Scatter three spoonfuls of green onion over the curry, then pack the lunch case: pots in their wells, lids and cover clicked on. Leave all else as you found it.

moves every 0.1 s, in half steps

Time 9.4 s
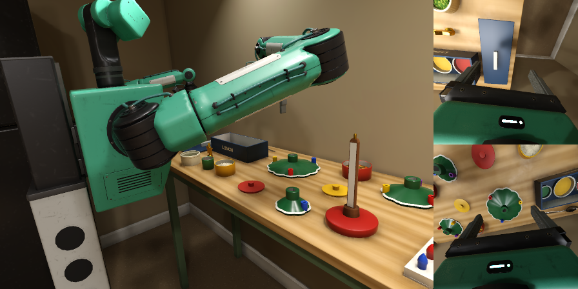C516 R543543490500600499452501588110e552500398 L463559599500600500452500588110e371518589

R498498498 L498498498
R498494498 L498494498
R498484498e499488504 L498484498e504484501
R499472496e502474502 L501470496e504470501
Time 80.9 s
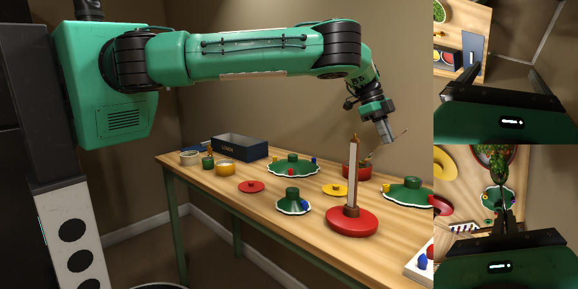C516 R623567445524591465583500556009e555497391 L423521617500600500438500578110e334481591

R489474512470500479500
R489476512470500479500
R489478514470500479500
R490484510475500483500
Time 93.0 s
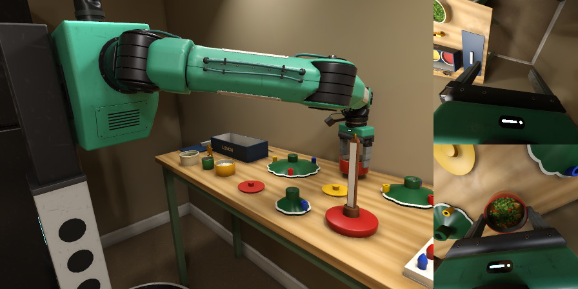C516 R606588467500600500474500597091e553515392 L423521617500600500438500578110e334481591

R444428554500482500500
R433434566500480500500
R425454574500476500500
R420470579500476500500
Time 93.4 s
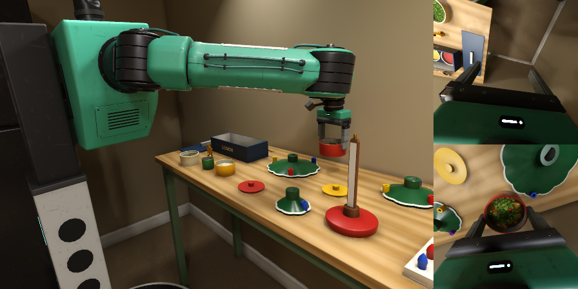C516 R595577480500600500461500592091e554509396 L423522617500600500438500578110e334481591

R418484579500474500500
R418486581500474500500
R418488581502474500500
R418488581502474500500
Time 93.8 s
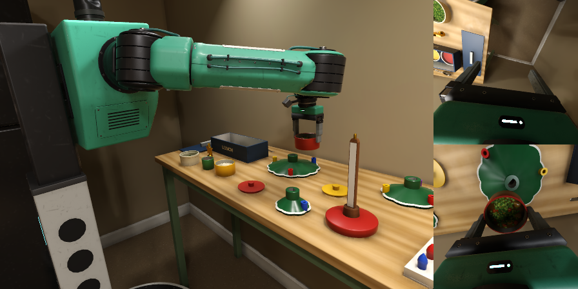C516 R575574499500600500443500582091e554509406 L423522617500600500438500578110e334481591

R416488580500474500500
R418488581500474500500
R418488581500474500500
R418490579500476500500
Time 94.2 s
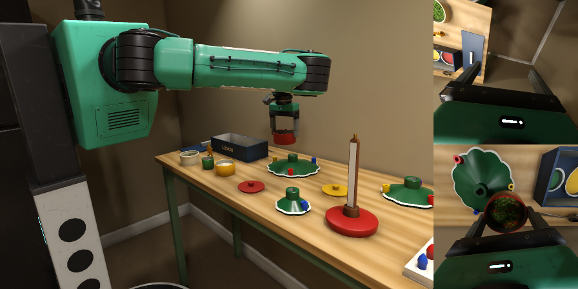C516 R558572517501600500428501570091e553510421 L423522617500600500438500578110e334481591

R418492579500476500500
R418494579502474502500
R418494579502474500500
R418494579502474500500
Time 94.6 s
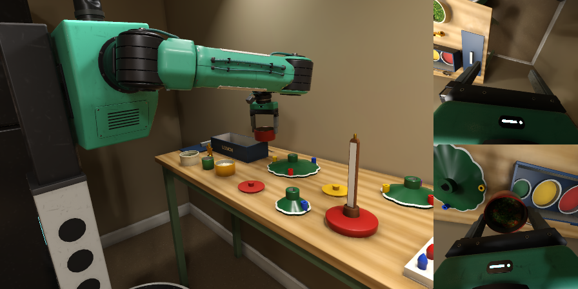C516 R543572532500600500418500557091e548510438 L423522617500600500438500578110e334481591

R418496579500474500500
R418496579500474500500
R418496581500474500500
R418496581502474500500
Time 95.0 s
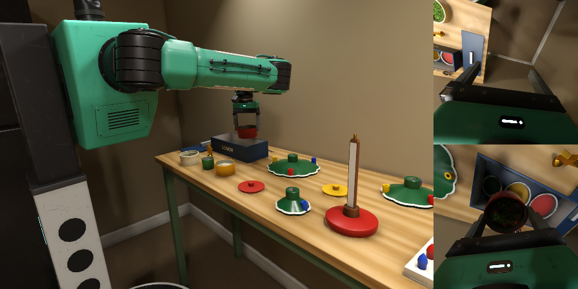C516 R524572552499600499408500539091e539510457 L423522617500600500438500578110e334481591

R418496579502476498500
R420496577502476498500
R424496570500476500500
R434498562500478500500
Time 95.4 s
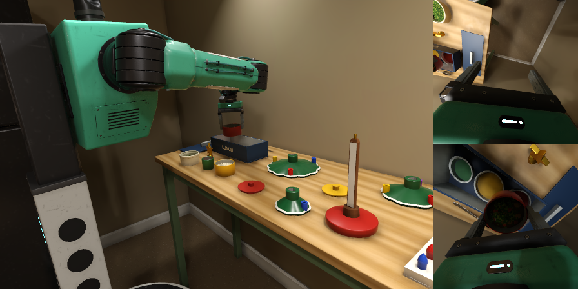C516 R508572568500600499402500522091e525510474 L423522617500600500438501578110e334480591

R454500544502486500500
R472502525502492500500
R488500508
hold
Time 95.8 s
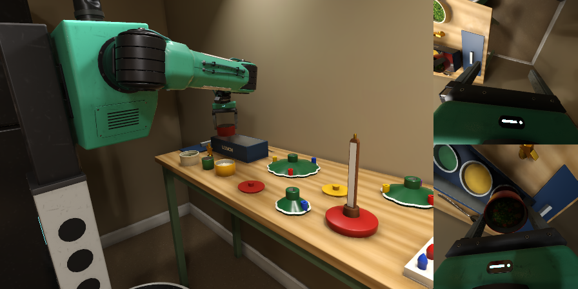C516 R502573573500600500401500516091e517510481 L423522617500600500438501578110e334480591

hold
hold
hold
hold
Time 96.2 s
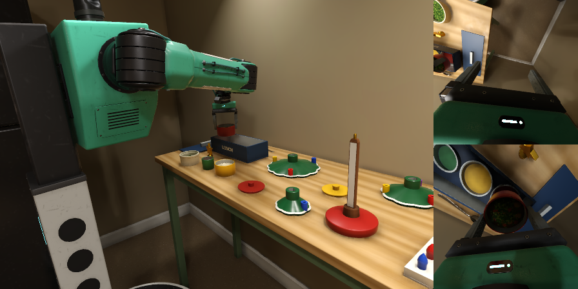C516 R502573573500600500401500516091e517510481 L423522617500600500438501578110e334480591

hold
R501496494
hold
hold
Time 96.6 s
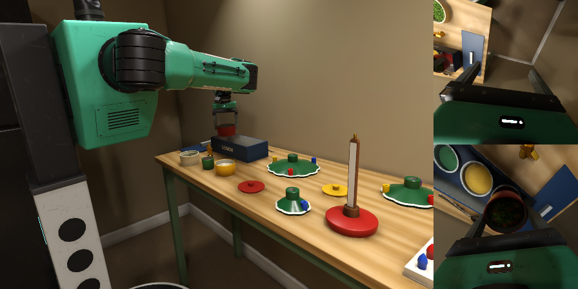C516 R503573573500600500401500516091e518510480 L423522617500600500438501578110e334480591

hold
R500510498500498498500
R500526498
R501552496
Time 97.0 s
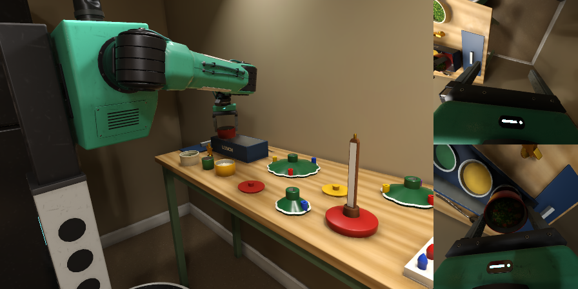C516 R503577573500600500401500515091e517511481 L423522617500600500438501578110e334480591

R501566496
R501564496
R501544496
R499530496
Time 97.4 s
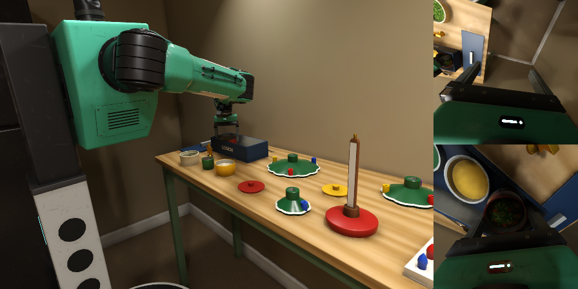C516 R503590573500600500401500516091e514518481 L423522617500600500438501578110e334480591

R499522496
R498512498
hold
hold
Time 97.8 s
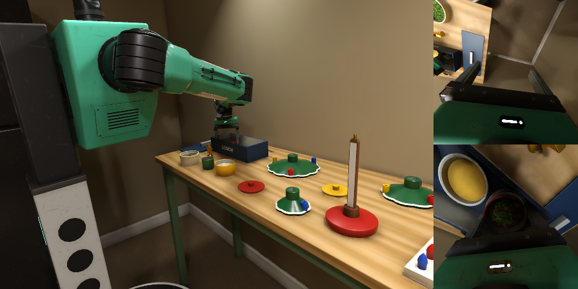C516 R503592573500600500401500516091e513519481 L423522617501600500438501578110e334480591

hold
hold
R499498496500500500510 L505504485500504500464
R499496496500500500505 L514512472502510500500
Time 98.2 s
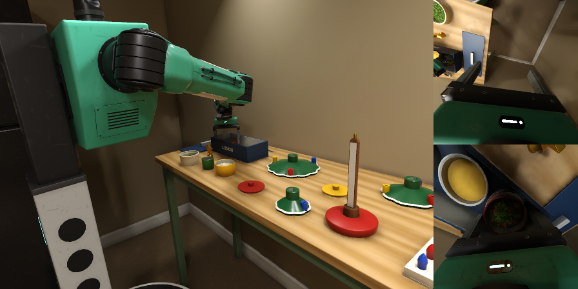C516 R503592573500600500401500516101e513519481 L424523616500600500439501579096e334480591

R501482496 L527524450502516500500
R501462496 L537534430500524500500
R499434494 L542542417500528500500
R499416485 L545544413500530500500
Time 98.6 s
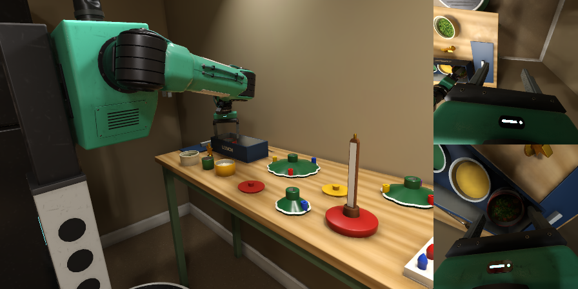C516 R503583573500600500401500516096e516516481 L432531602500600501454499589074e338480592

R504422462 L545544411500530500500e542484515
R508446432 L545544411498530500500e552480515
R511472406 L547544412498530500500
R512488392 L547546412500532500500
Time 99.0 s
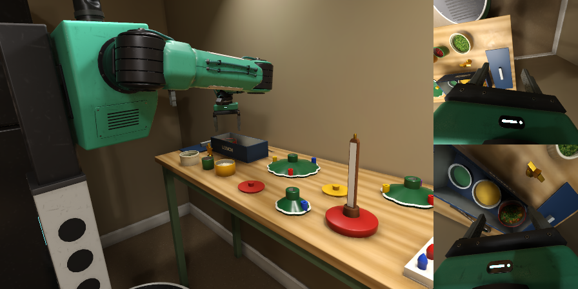C516 R505573558501600501401500516096e528510470 L441541584500600500475500597074e348477595

R512496386 L547546412500532498500
R510496384 L547546414500530498500e578488516
R510496384 L545546413498530500500e591488513
R512498386 L545544413498530500500e596490510
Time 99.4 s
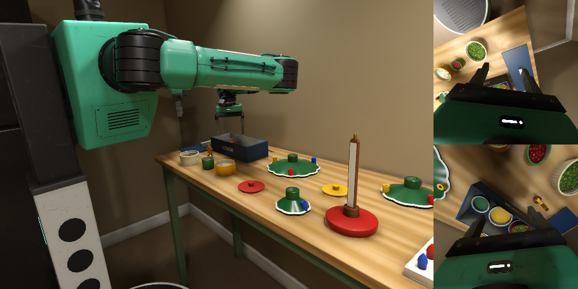C516 R507572538501600501401500516096e542510451 L450550568500600500494500600074e364474599

R514498386 L547544414500530500500
R512498384 L547546414500530500500
R512498384 L547546412500530500500
R512498384 L547546412500530498500
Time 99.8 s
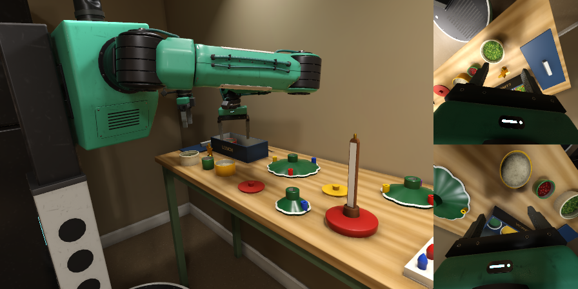C516 R510572514501600501401500516096e551509430 L460560550499600500516500599074e387475599

R512498386 L547546414498532498500e614516483
R512498386 L545546413498532500500e613518477
R511496388 L545546413500530500500e617524467
R512496396 L544546415500530498500e610532464
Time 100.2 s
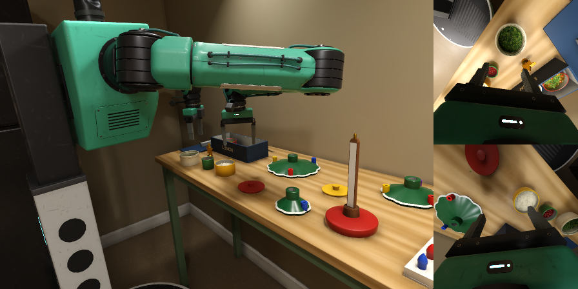C516 R513571488500600501401500516096e554508408 L471571529500600500541500591074e411479594

R508498422 L543546421500528498500e598534463
R502498449 L538546428500526500500e588536461
R499498475 L527538448498520500500e564530466
L517526469498512500500
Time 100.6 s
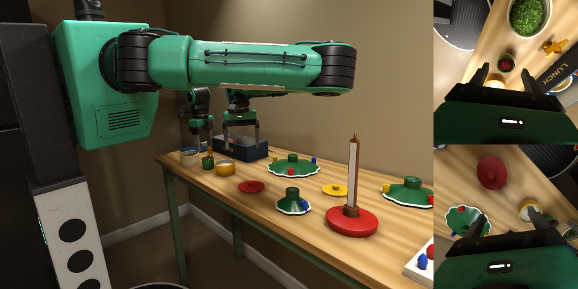C516 R514571479500600501401500516096e554507395 L478580516500600500556500583074e430485586

L505512487
hold
L496498501500500498500
hold
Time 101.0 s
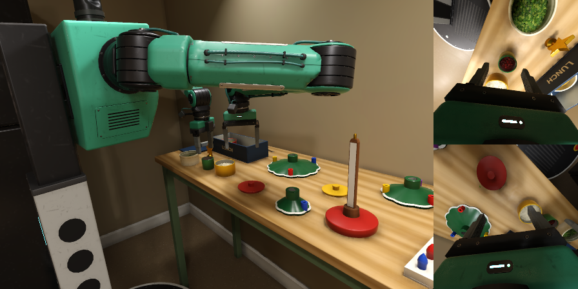C516 R514571479500600500401500516096e554507395 L479581515500600500557500583074e432486585

L498498500
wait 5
R496500501 L496498501
R495500503
hold
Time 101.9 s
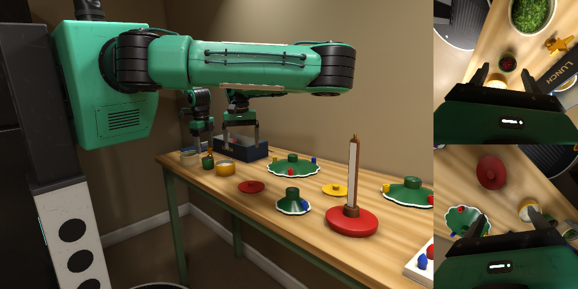C516 R513571479500600500401500516096e554507396 L479581515500600500556500583074e432486585

hold
hold
L504508501
L510520502
L508540502
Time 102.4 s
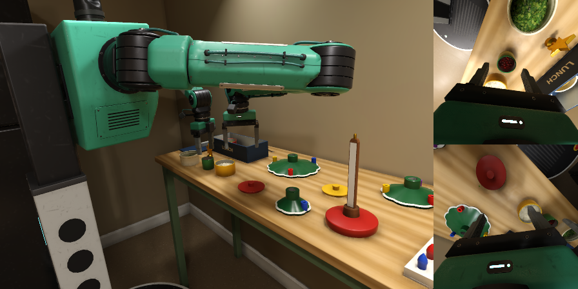C516 R513571479500600500401500516096e554507396 L479582515500600500556500583074e432488585

L504556499
L500550498
R498498500 L498534500
L496516499
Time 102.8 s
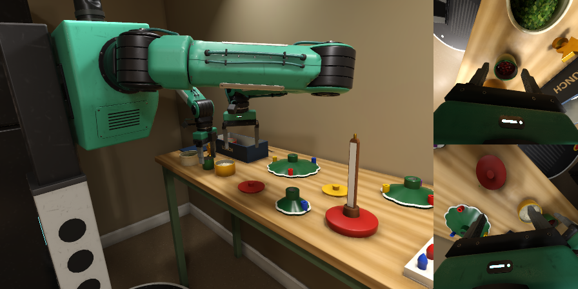C516 R513571479500600500401500516096e554507396 L481593515500600500556500583074e434495584

hold
hold
L498498500500500500473
hold
